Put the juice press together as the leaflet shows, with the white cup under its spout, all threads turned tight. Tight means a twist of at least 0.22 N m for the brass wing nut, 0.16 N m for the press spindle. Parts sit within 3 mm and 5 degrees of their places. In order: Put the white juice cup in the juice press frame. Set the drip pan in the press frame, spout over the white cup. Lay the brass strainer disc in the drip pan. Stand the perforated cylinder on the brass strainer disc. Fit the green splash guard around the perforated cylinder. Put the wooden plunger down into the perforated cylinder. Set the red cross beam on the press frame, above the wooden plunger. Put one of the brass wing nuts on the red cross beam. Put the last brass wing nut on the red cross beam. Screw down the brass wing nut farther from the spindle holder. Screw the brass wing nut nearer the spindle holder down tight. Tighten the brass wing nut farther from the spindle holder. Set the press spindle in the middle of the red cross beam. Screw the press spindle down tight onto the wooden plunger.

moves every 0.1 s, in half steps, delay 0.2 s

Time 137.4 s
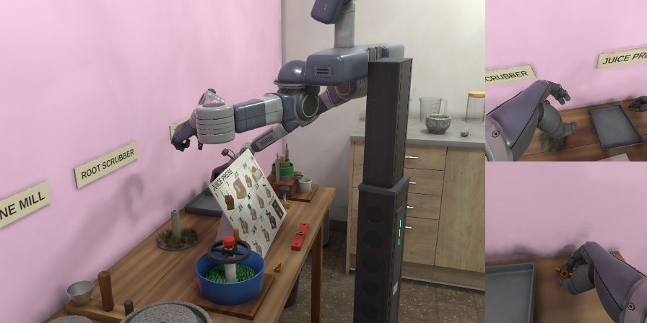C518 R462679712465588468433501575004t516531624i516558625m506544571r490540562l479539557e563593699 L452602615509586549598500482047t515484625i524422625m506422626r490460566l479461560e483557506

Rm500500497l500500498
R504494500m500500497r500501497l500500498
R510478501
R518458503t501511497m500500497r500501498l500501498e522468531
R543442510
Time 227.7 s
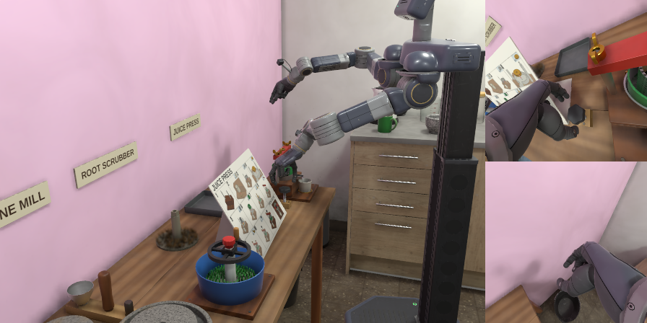C518 R533590771446584491484500599014t515526624i515568625m506543574r490540566l479539560e641543768 L537654662500600500599500517062t515492624i523415626m507415626r490460566l478461560e566585590

L500530498
L502516498
L502504498
hold
hold
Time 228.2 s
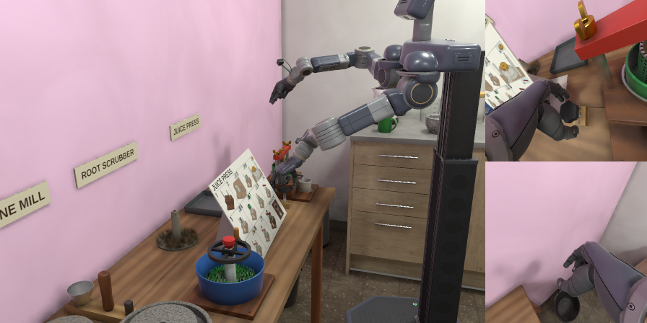C518 R533590771446584491484500599014t515526624i515568625m506543574r490540566l479539560e641543768 L537662662500600500599500516062t515492624i523415626m507415626r490460566l478461560e568588591

Lt500491500i500507499m500509499
Lt500487500i500510499m500512499
Lt500488500i500511500m500512500
Lt500489500i500512500m500510500
Lt500499500i500501500m500501500
Lt501492498i500501499m500502498r500500498l501500498
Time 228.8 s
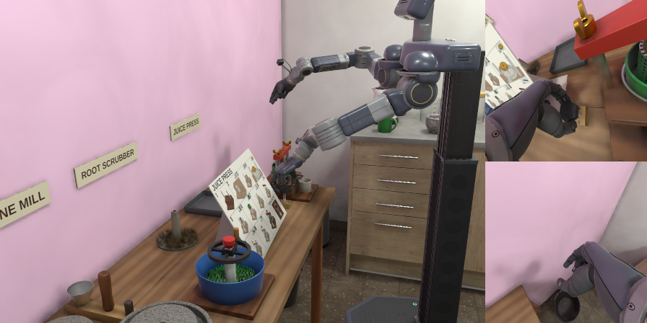C518 R533590771446584491484500599014t515526624i515568625m506543574r490540566l479539560e641543768 L537662662500600500599500516040t515481624i524426626m507426626r490460566l478461560e568588591

Lt501485497i499503499m500504498r500500497
Lt501485497i499506499m499506498l501499497
Lt501485497i499509499m499510498r500500497
Lr500500497l501500498
Lt501485497m500510498r500500497l500500498
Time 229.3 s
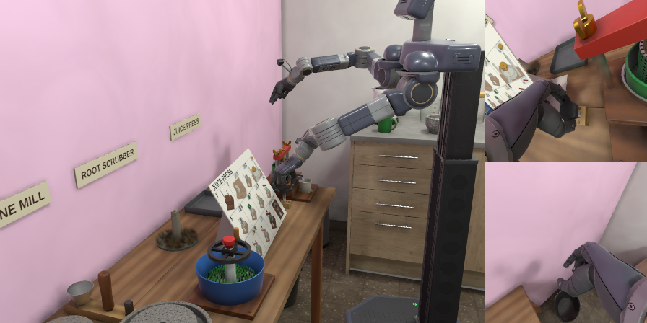C518 R533590771446584491484500599014t515526624i515568625m506543574r490540566l479539560e641543768 L537662662500600500599500516038t515479624i523426625m506426625r490460563l479460557e568588591

Lt500487498i499507499m500508498r500500497l500500498
Lt500489498i500506499m500506498r500500497l500500498
L502488498l500499498
L502470498i500505499r500499498l500499498e492482498
L502452500500502502500l500499498e488474497
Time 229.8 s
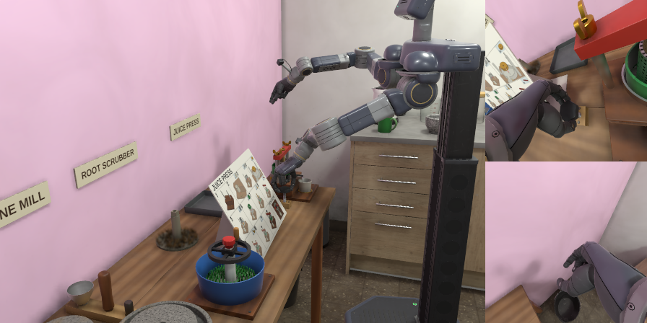C518 R533590771446584491484500599014t515526624i515568625m506543574r490540566l479539560e641543768 L537661662500600500599500516038t515480624i524427625m506427625r490460559l479460553e568588591

L502440504500506502500e488472497
L503428514500510500500t500487498i499506499m500507499r499499499l500499499e488468501
L502414528500516500500t500485497i499507499m500508498l500499499e486458507
L506406536500522500500t500483497i499508499m500509498e485452513
R502498498 L510404541500524498500r500499499e487452515
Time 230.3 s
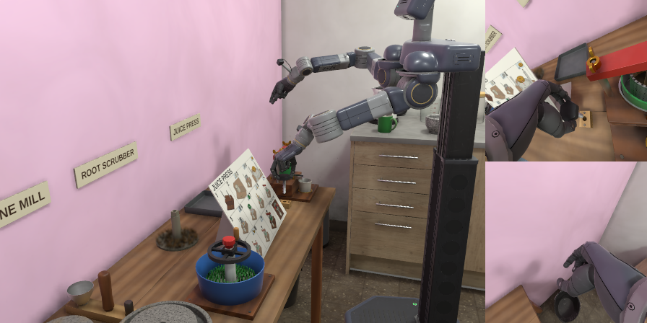C518 R533590771446584491484500599014t515526624i515568625m506543574r490540566l479539560e641543768 L537644666500600500600500509038t515480624i524427625m506427625r490459557l478458551e564579590

L521408545500526498500e489454519
L533414552500532500500r500499499e491456525
L543422558500536500500e496464530
L549428559500536500500e498466536
L538440566502536500500e500468542
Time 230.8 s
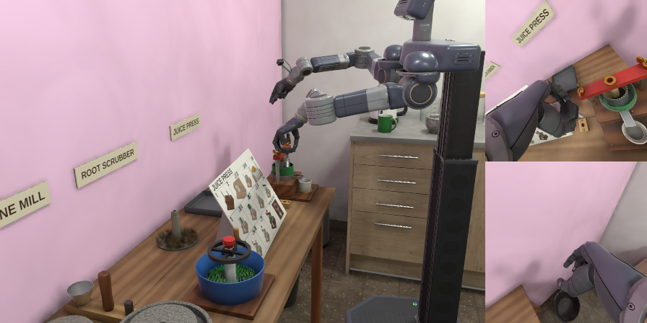C518 R533590771446584491484500599014t515526624i515568625m506543574r490540566l479539560e641543768 L544620680500600499598500481038t514480624i524427626m506427625r490458556l478458551e562567596

L514452577502534500500e502474544
L484470577500530500500e507484550
L464490570500524500500e511500547
L457500554502516500500e510506539
L464506536502510500500e508504530
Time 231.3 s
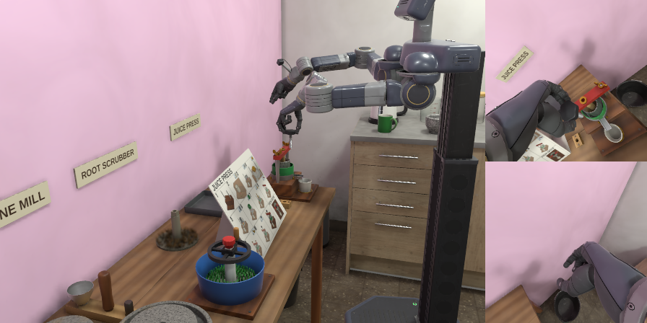C518 R533590771446584491484500599014t515526624i515568625m506543574r490540566l479539560e641543768 L545610700500600499588499453038t514480624i524427626m506427625r490458556l478458551e563561608

L477504519
L490500507502502502500
hold
hold
hold
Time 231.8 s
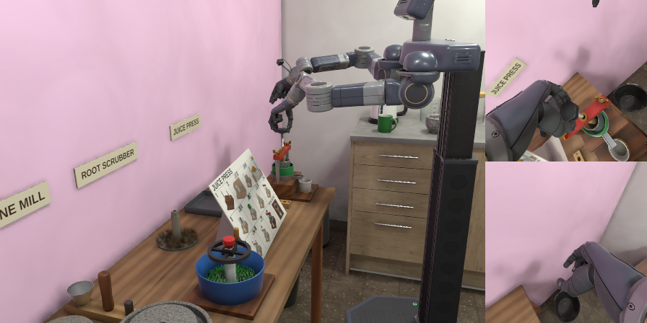C518 R533590771446584491484500599014t515526624i515568625m506543574r490540566l479539560e641543768 L539611706500600500586500449038t514480624i524427626m506427625r490458556l478458551e564562613

hold
L502504496
L504508496
L504510496500500502500t502484496i499508498r500499500
L502510496
L502510496
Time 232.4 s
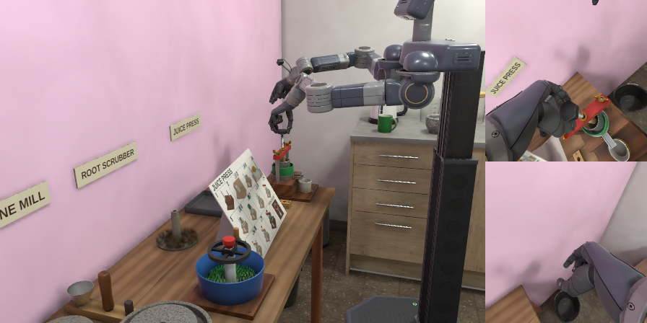C518 R533590771446584491484500599014t515526624i515568625m506543574r490540566l479539560e641543768 L539612706500600500586500449038t514480624i524427626m506427625r490458556l478458551e564563612

L502508496
L502504498
L502502496
hold
hold
L502502496500508500500
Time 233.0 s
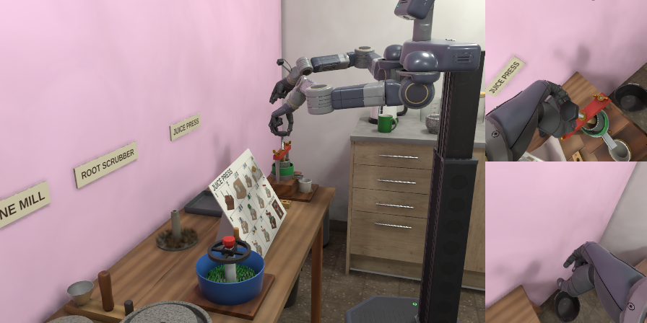C518 R533590771446584491484500599014t515526624i515568625m506543574r490540566l479539560e641543768 L539614706499600500586501449038t515480624i524427625m506427625r490457556l478458551e564564612

L502502496500518500500
L502502496500526500500
L502502498500532500500
L502502498500536500500e497506480
L502502498500538498500t499483497
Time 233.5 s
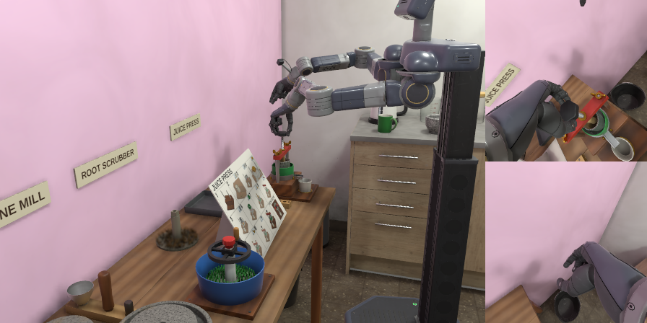C518 R533590771446584491484500599014t515526624i515568625m506543574r490540566l479539560e641543768 L539614706499600500575501434038t516480624i524427625m506427625r490457556l478458551e563565609

L502502496500538498500
L502502496500538500500
L502502496500538500500
L502502496500538500500
L502502496502538500500e500510498
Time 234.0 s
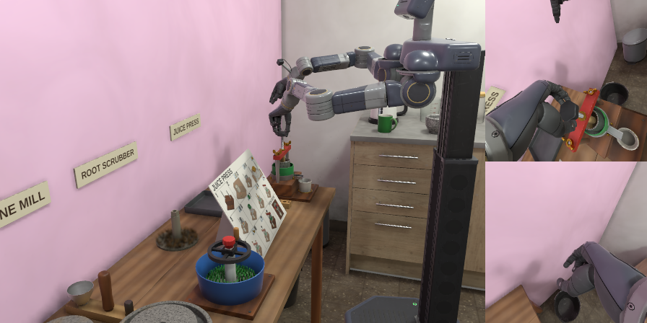C518 R533590771446584491484500599014t515526624i515568625m506543574r490540566l479539560e641543768 L539614706500600500548500412038t516480624i524427625m506427625r490457556l478458551e563567605

L502502496500538500500
L502502496500540500500
L502502496500540500500
L502502496500538500500
L502502496500538500500
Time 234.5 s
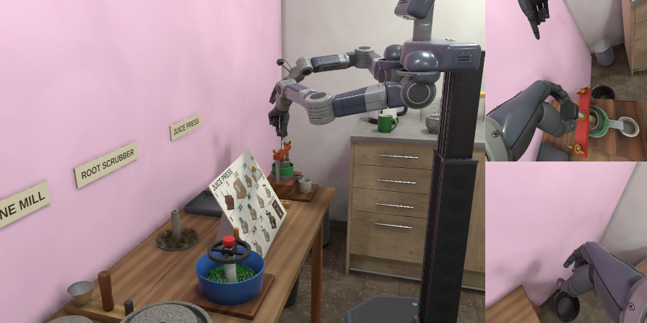C518 R533590771446584491484500599014t515526624i515568625m506543574r490540566l479539560e641543768 L539614706500600500514500401038t516480624i524427625m506427625r490457556l478458551e563570605

L502502496500538500500
L502502496500538500500t498484497m501509497
L500502496500538500500
L500502496500538500500
L502502496500534500500
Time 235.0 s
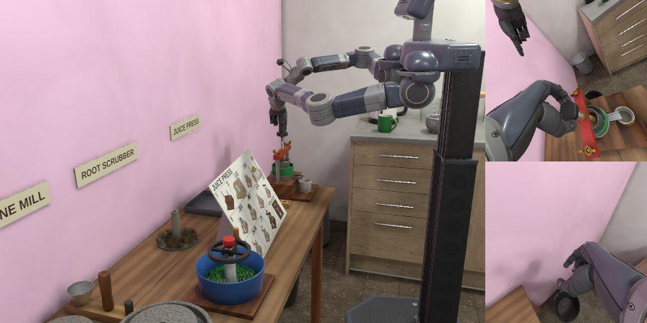C518 R533590771446584491484500599014t515526624i515568625m506543574r490540566l479539560e641543768 L539614706500600501479500402038t515480624i524427625m507427625r490457556l478458551e565571612

L502502496500528500500
L502502496500520500500
L502500496500514500500
L502496496
L502494496
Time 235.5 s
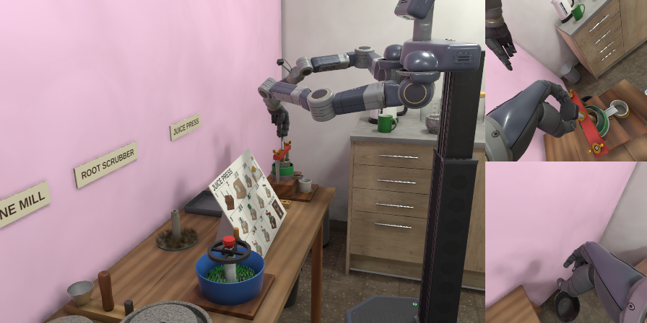C518 R533590771446584491484500599014t515526624i515568625m506543574r490540566l479539560e641543768 L539615706500600501458501409038t514480624i524427625m507427625r490457556l478458551e567569619

Lt500484497
L502494496500500500500
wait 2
Lt500492499i499504500m500505499
Lt500499500i500499500m500501500
Lt500501500i500499500m500499500
Lt500503500i500498500m500497500
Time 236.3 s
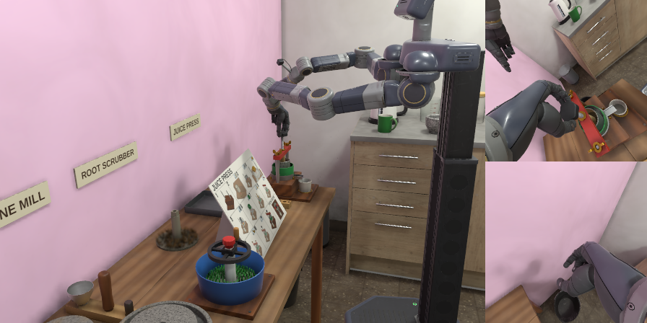C518 R533590771446584491484500599014t515526624i515568625m506543574r490540566l479539560e641543768 L539614706500600500457500410039t514480624i524426625m507426625r490457556l478458551e568569620

Lt500504500i500497500m500496500
Lt500508500i500493500m500493500r500501502l500501501
Lt500506500r500500504l500500503
Li500496500m499497500r500501505l500501504
Lr500501503l501502506
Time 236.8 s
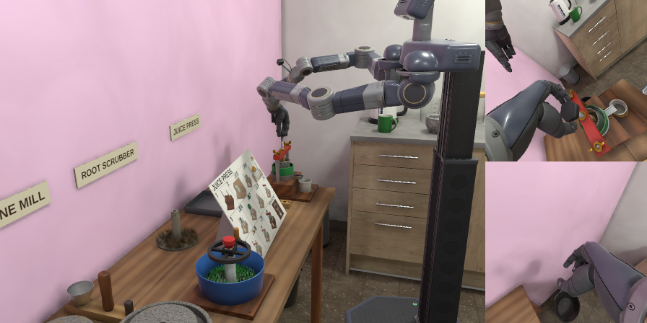C518 R533590771446584491484500599014t515526624i515568625m506543574r490540566l479539560e641543768 L539614706500600500457500410051t514486625i524420625m507420626r490457557l478458551e568568620

Lr500503504
L502490498r500502504l500501502
L502474498l500500502
L504464496r500500502e496476504
L504466496r500500502
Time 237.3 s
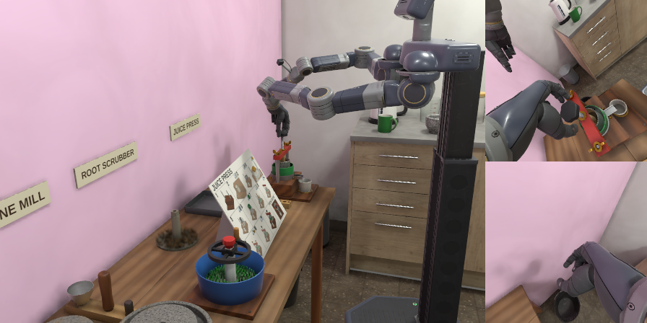C518 R533590771446584491484500599014t515526624i515568625m506543574r490540566l479539560e641543768 L539612706500600500457500410056t514489625i524418625m506418626r490460564l478461558e567567620

L504474496
hold
hold
hold
hold
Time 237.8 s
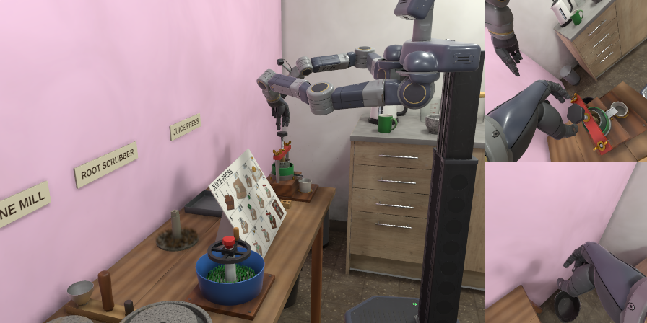C518 R533590771446584491484500599014t515526624i515568625m506543574r490540566l479539560e641543768 L539606706500600500457500410056t514489625i524418625m506418626r490460566l478460559e567564620

hold
hold
L504498496
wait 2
Lt501500500
Lt516493501i500490499m500496501r500500501l501501501
Lt543470493i501472494m500482503r499499517l501501507
Lt554447477i502451482m499452494r496473548l497493530
Lt538431460i502451475m498444484r492421546l487460544
Lt504434454i501468478m498456480r493402517l479424524
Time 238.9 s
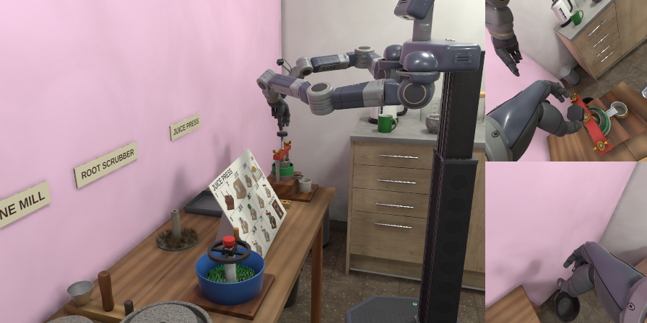C518 R533590771446584491484500599014t515526624i515568625m506543574r490540566l479539560e641543768 L539606706500600500457500410055t544474624i525400623m506407628r490461576l479462564e567564620

Lt485456469r496424488l483429501
Lt489482486i500498498m500490491l492462489
Lt496498500i497511511m500501501r500490491l498489492
Lt498514510i491540526m499536517r501519511l500504502
Lt487528514i490571527m500586506r504571513l506534511
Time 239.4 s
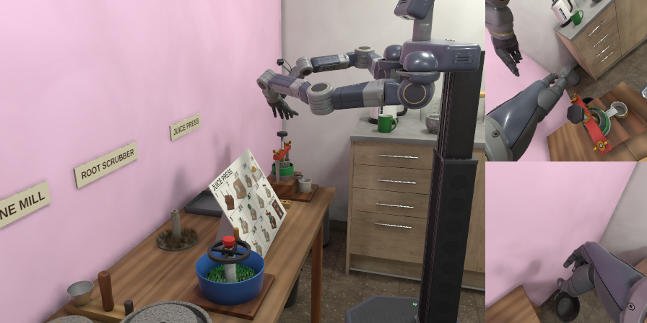C518 R533590771446584491484500599014t515526624i515568625m506543574r490540566l479539560e641543768 L539606706500600500457500410029t561400575i526359599m504352607r483360603l459386594e567564620

Lt474540508i495578514m502594470r507597480l516569495
Lt466541496i499552502m502564453r506575454l517568466
Lt475531494i501528496r504532452l507541457
Lt487516495i501510497r501505477l504511473
Lt494504496i501504499m500501494r500500492l504500493
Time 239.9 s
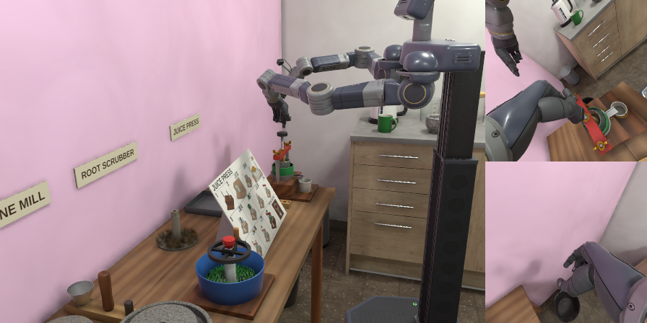C518 R533590771446584491484500599014t515526624i515568625m506543574r490540566l479539560e641543768 L539606706500600500457500410000t531444586i517446626m506454584r489459581l472460579e567564620

L504500496t498501498m500500495l502499496
L505502490504494500500t498502497i499499500
L505504482508486498500t498502499i500502499
L505506474514478495500t499501498
L506506472518472493500i500499501
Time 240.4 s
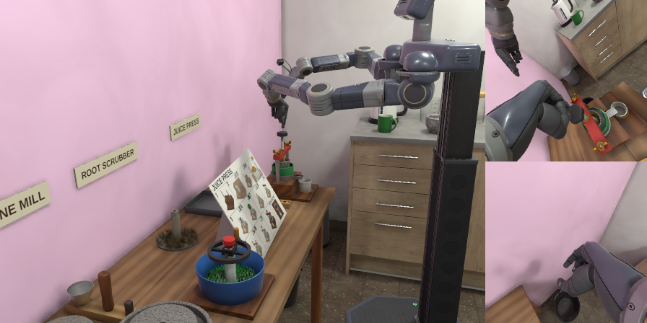C518 R533590771446584491484500599014t515526624i515568625m506543574r490540566l479539560e641543768 L539607705500600502460502408000t522455581i517452625m506456574r490460566l478461560e565567614

L509508473520470493500i500498501
L509508475520470495500e502544424
L509510473520472497500e506540428
L509514473516476499500
L507524482510486499500
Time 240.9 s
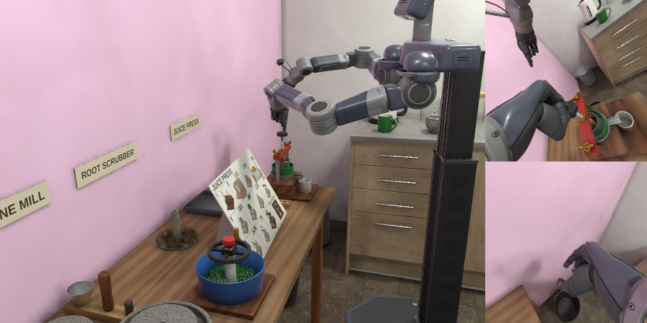C518 R533590771446584491483500599014t515526624i515568625m506543574r490540566l479539560e641543768 L541609699503598519485519403000t521456580i518452625m506456574r490460566l478461559e564579593

L504532492504494500500
L502522498
hold
L504500498
hold
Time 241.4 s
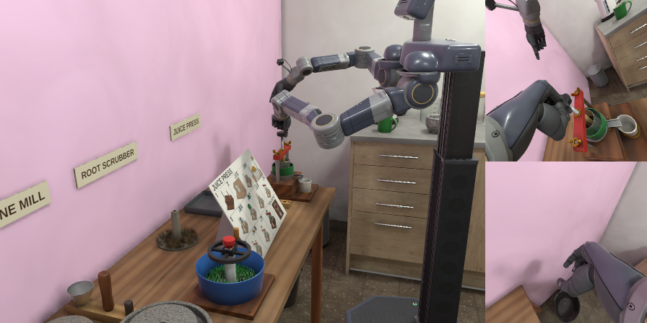C518 R533590771446584491484500599014t515526624i515568625m506543574r490540566l479539560e641543768 L541615696501597525495525403000t521456580i518452625m506456574r490460566l478461559e566585588

L502498498
L498498506502500500500
L495498516
L495498518
L495496514500500500500
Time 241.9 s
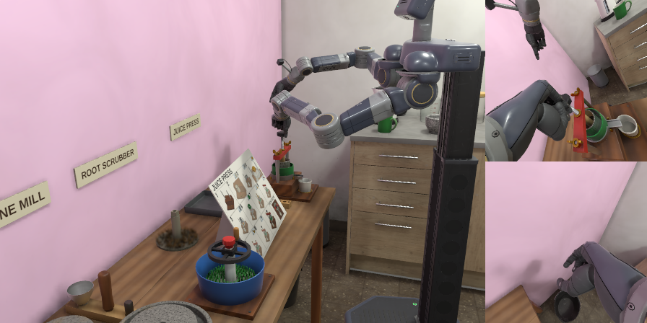C518 R533590771446584491484500599014t515526624i515568625m506543574r490540566l479539560e641543768 L541615698501597526495526404000t521456580i518452625m506456574r490460566l478461559e566585590

L488498507
L482498501i499495502
L476498505
L473498514i498493503
L479498527i497489504
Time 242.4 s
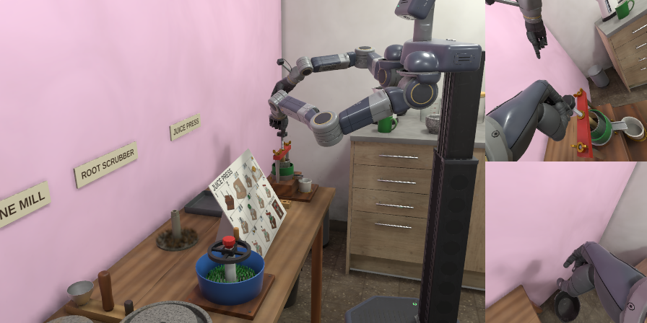C518 R533590771446584491484500599014t515526624i515568625m506543574r490540566l479539560e641543768 L538615700502597526495526404000t521456580i519459622m506456574r490460566l478461559e566584594

L492498538t500499500i497487504
L512498543i497486505
L530498542i498489503e502492530
L548500529i498491502e501498514
L549498511i498495501e500504498
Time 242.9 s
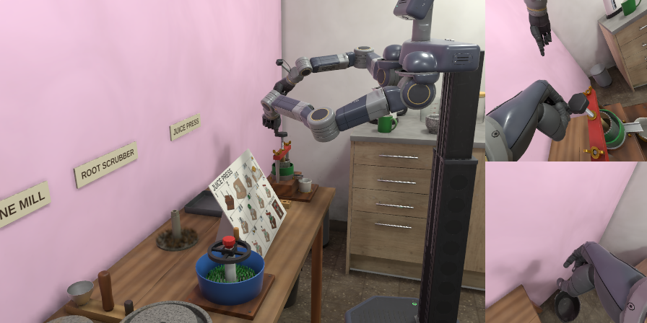C518 R532591771447584491483500599014t515526624i515568625m506543574r490540566l479539560e641543768 L532615707501597526496526404000t521456580i517449625m506456574r490460566l478461559e566581602

L537498490i499498501e501508482
L527500474i500504499e500510472
L518502465i501506499e500510468
L510502461i501506499e502510466
L494502458i501507498e502508470
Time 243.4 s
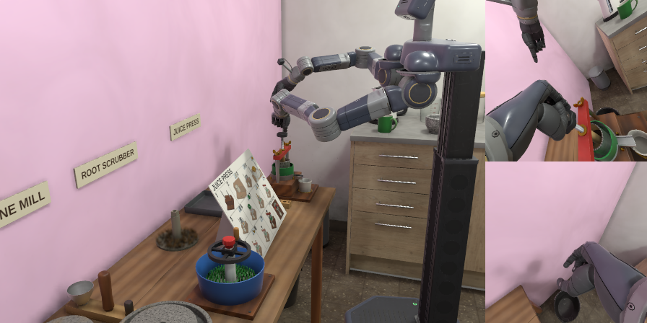C518 R533590771446584491484500599014t515526624i515568625m506543574r490540566l479539560e641543768 L543615708501596526495526404000t521456580i516442627m506456574r490460566l478461559e566583597

L478502457i501511497e501504478
L458502464i501511497
L443504477i501511496
L448504501i500504498
L467502522i500502499
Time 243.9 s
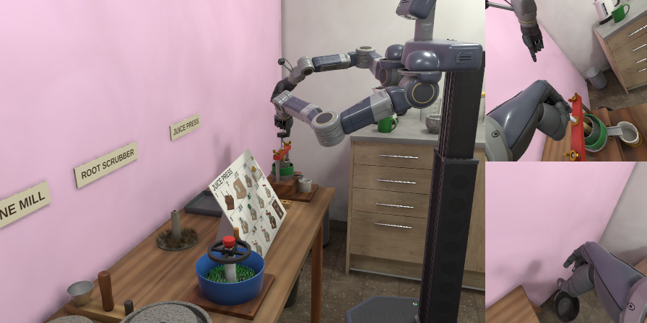C518 R534590771446584491484500599014t515526624i515568625m506543574r490540566l479539560e641543768 L541616699501597526494526404000t521456580i518456623m506456574r490460566l478461559e566585592

L486496533i500499500
L502494538i499498501
L518496537i499496501
L532496534
L550498527i499496501
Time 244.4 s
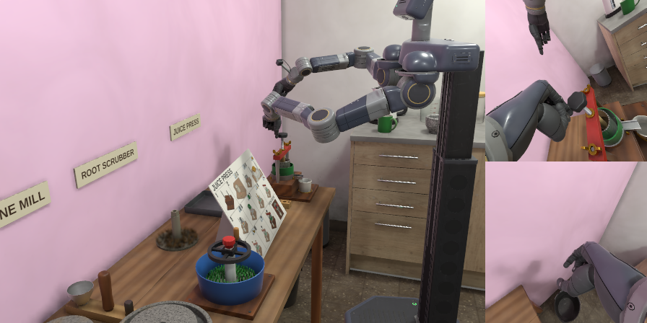C518 R532590771446584491483500599014t515526624i515568625m506543574r490540566l479539560e641543768 L532617705501597525495525403000t521457581i518458622m506456574r490460566l478461559e566582601

L561498515i499496501e500502496
L555498489i500499500
L538498468
L520502457i500501500
L501502454
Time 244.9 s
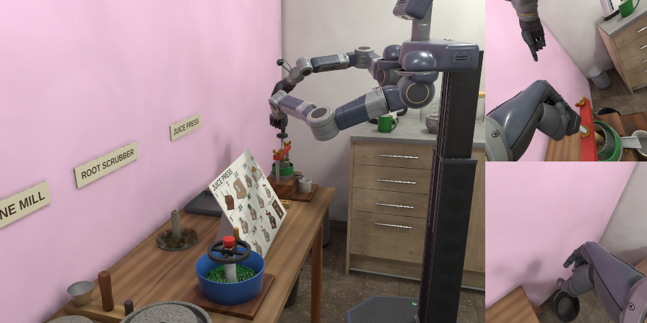C518 R534590772446584491484500599014t515526624i515568625m506543574r490540566l479539560e642543768 L542617710501597526494526404000t521456580i517450625m506456574r490460566l478461559e566583599

L486502457
L472504462
L454504471
L443504481i500504498
L450504503i499497501
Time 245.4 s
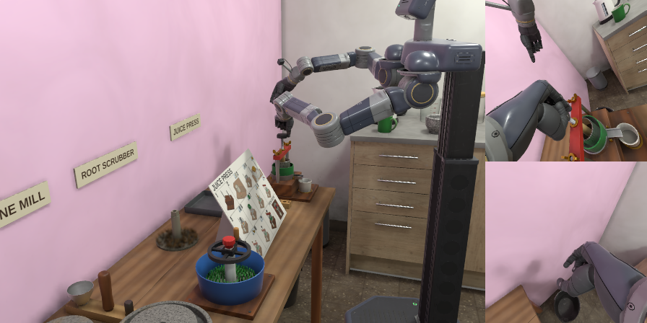C518 R534590771446584491484500599014t515526624i515568625m506543574r490540566l479539560e641543768 L544617701502597526493526404000t521456580i518454624m506456574r490460566l478461559e567586592

L469502522i499496501
L488498533i498494502e496484538
L504498538i498493503e498484538
L520498539i498491504e500490534
L534498536i498491503
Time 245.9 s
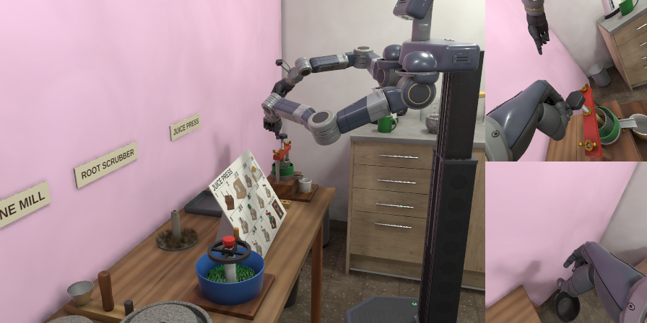C518 R532591771447584491483500599014t515526624i515568625m506543574r490540566l479539560e641543768 L532618704501597526495526403000t521456580i518459621m506456574r490460566l478461559e566582600

L549500523
L548500505
L541500484i500503499
L530500468
L516502459i500503499
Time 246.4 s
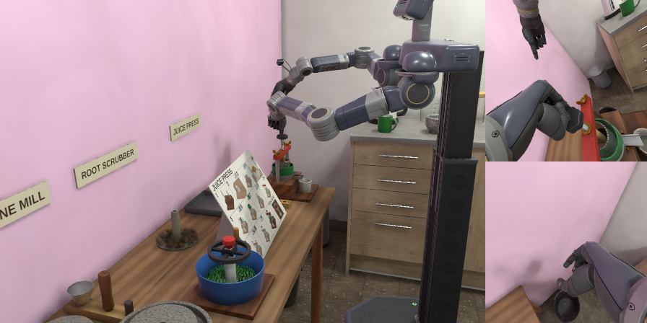C518 R533590772446584491484500599014t515526624i515568625m506543574r490540566l479539560e642543768 L540618711501597526494526404000t521456580i517449625m506456574r490460566l478461559e566583600

L503502454
L485502455i501506498
L468502458i501506498
L452502469i500504499e498492492
L451502489i499497501e496488508
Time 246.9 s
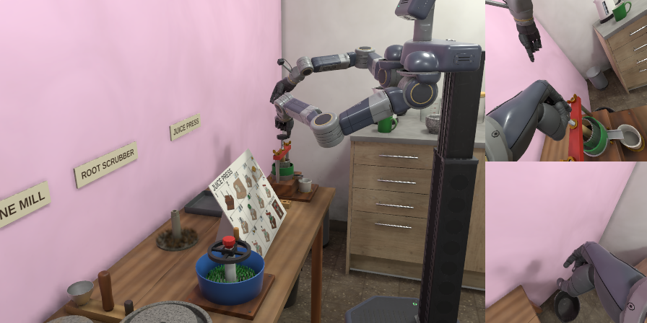C518 R534590771446584491484500599014t515526624i515568625m506543574r490540566l479539560e641543768 L545618702502597526493526404000t521456580i518454624m506456574r490460566l478461559e567586592

L462502510e495488526
L477502523
L490498533i499496501
L504498538i498494502
L520498539i498491503
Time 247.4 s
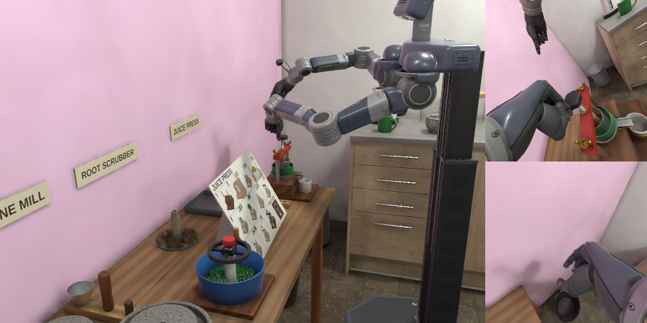C518 R532591771446584491483500599014t515526624i515568625m506543574r490540566l479539560e641543768 L533619702501597526495526403000t521456580i519460622m506456574r490460566l478461559e566583598

L536498536i497489505
L551498525i498491503
L554500507i499497501
L541500484i500501500
L528500468i499501500e498506466
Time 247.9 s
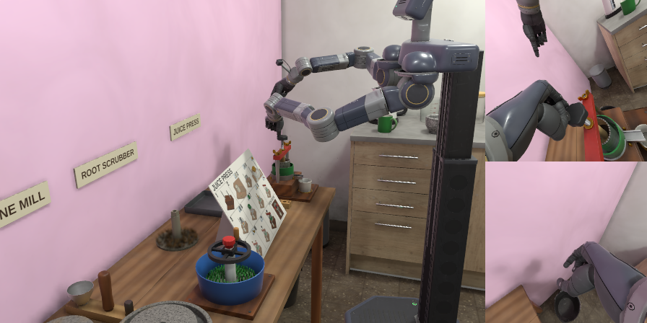C518 R533591772446584491484500599014t515526624i515568625m506543574r490540566l479539560e642543768 L538619711501597526494526404000t521456580i516447626m506456574r490460566l478461559e567584602

L514500461i500504499
L502502458i501507498
L486502457i501510497
L468502460i501511497
L450502471i501511497
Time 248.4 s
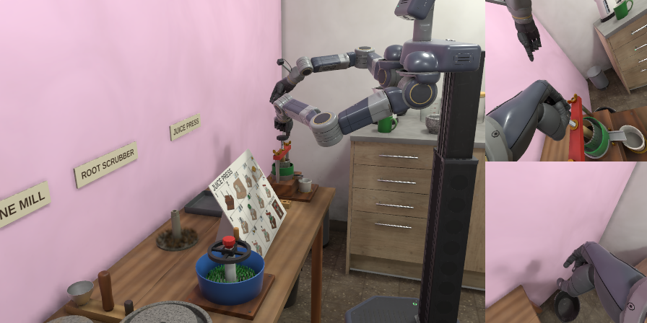C518 R533590771446584491484500599014t515526624i515568625m506543574r490540566l479539560e641543768 L545619704502597526494526404000t521456580i516443627m506456574r490460566l478461559e567586593

L437504486i501509497
L455504511
L473500525i499499501
L494496532
L508496534
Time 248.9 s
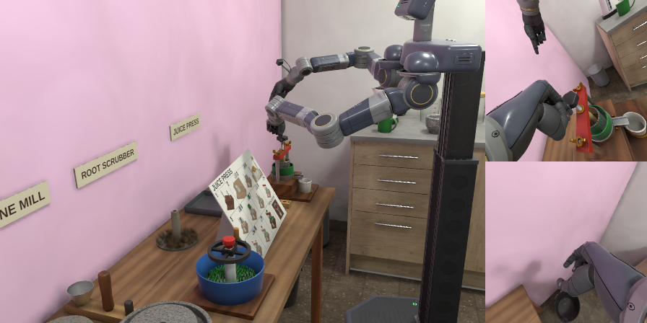C518 R531591770447584491483500599014t515526624i515568625m506543574r490540566l479539560e641543768 L534621701502597526495526404000t521456580i518458622m506456574r490460566l478461559e566585597

L520496529i499497501e499490526
L525496521i499497501
Li499497501
Li499496501
Li499496501
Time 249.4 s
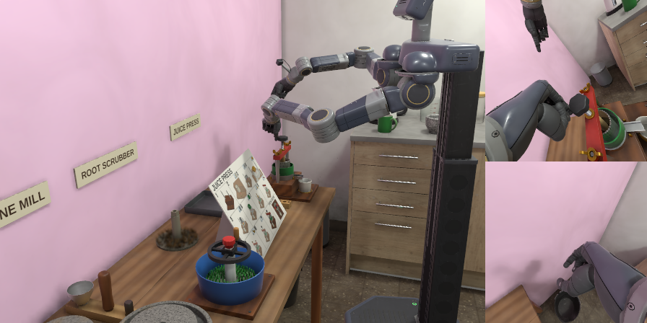C518 R532591771447584491483500599014t515526624i515568625m506543574r490540566l479539560e641543768 L532621707501597526496526403000t521456580i518455623m506456574r490460566l478461559e566583601

L524496499i499497501
hold
hold
Li500503499
Li500505499
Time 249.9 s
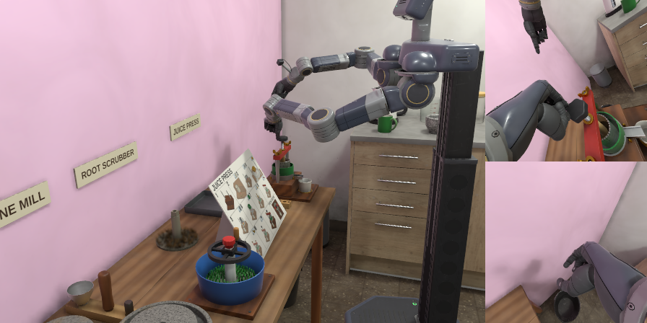C518 R533590771446584491484500599014t515526624i515568625m506543574r490540566l479539560e642543768 L534620708501597526495526404000t521456580i516444627m506456574r490460566l478461559e566583601

Li501507498
L514496499i501508498
L520496505i501509497
L528498506i501510497
L534498502i501511497
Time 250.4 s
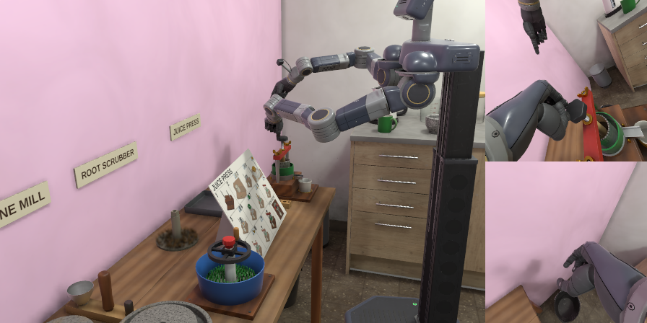C518 R532590771446584491484500599014t515526624i515568625m506543574r490540566l479539560e641543768 L535620709501597526495526404000t521456580i516443627m506456574r490460566l478461559e567583602

L536498492i502512496
L533498480
L522500469i502512496
L508500461i502512496
L496500464i502513496
